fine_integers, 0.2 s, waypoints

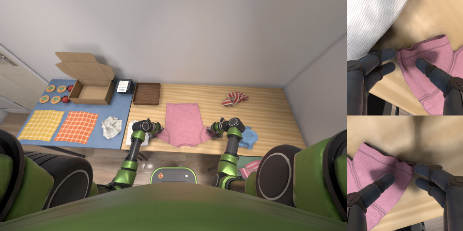R 411 -292 27, 0 0 -100, -42 -91 -1, 28, tips 0 -24 145, 12 22 147, -12 22 146. L 410 124 27, 0 0 -100, 53 -85 0, 28, tips 0 23 145, 12 -21 146, -12 -21 146. Base. Head 0 63. Camera 95 0 943, 45 0 -89, 0 -100 0
41136,-29161,2688,-30639,6741,-55,2840,0,-2357,14508,1151,2183,14652,-1151,2204,14638,40991,12444,2673,30182,8682,-21,2765,0,2336,14502,1152,-2145,14617,-1151,-2132,14624,0,0,0,6,10989

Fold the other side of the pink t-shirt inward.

41053,-29168,2718,-30724,6668,39,3543,0,-2816,14539,1152,2534,14645,-1152,2555,14633,41024,12461,2621,30287,8626,-32,3592,0,2650,14577,1152,-2710,14630,-1151,-2534,14667,64,1,0,79,10989
